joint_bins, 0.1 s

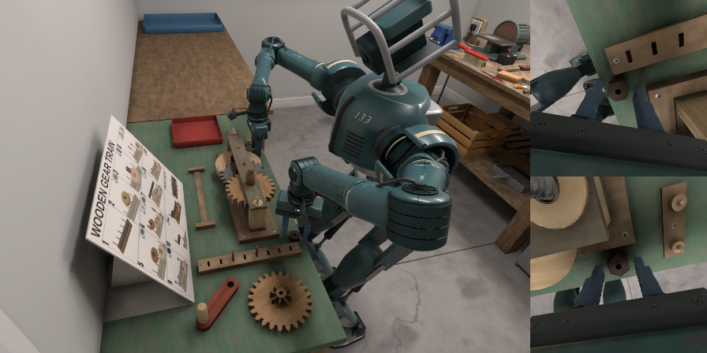R joints 105 63 -108 134 -89 82 -110, 326 -226 30, 0 0 -100, -1 -100 0, 44. L joints 120 47 -125 136 -84 67 141, 315 172 26, 1 0 -100, 86 -50 1, 44. Torso joints 310. Base. Camera 569 712 694, -22 -74 -63, -97 25 4

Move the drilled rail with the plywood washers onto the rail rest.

137 121 133 124 141 133 143 129 137 135 134 128 141 137 118 103 128 128 128 128
